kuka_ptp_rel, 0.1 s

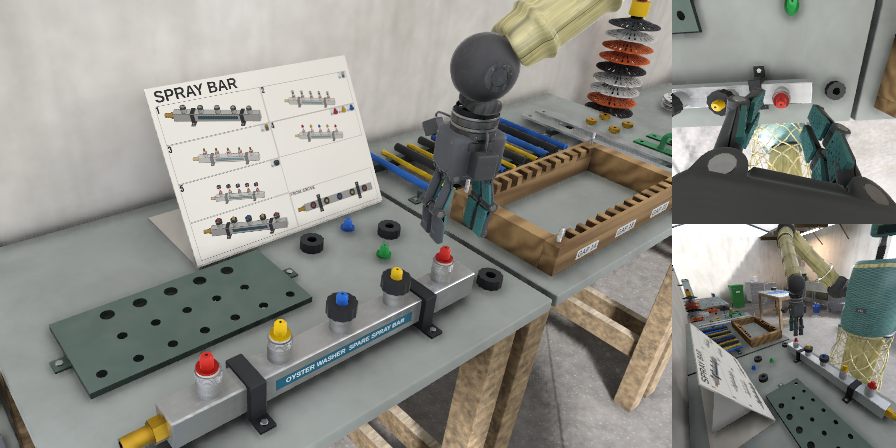R joints 146 33 28 123 -57 -51 84, 606 -196 158, 0 1 -100, -52 -85 -1, 58. Torso joints 634. Base. Camera 273 530 613, 52 -68 -52, -77 -63 6

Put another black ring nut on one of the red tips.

PTP_REL {A1 -0.25, A2 3.40, A3 -0.30, A4 0.74, A5 -2.70, A6 -1.39, A7 -10.69}
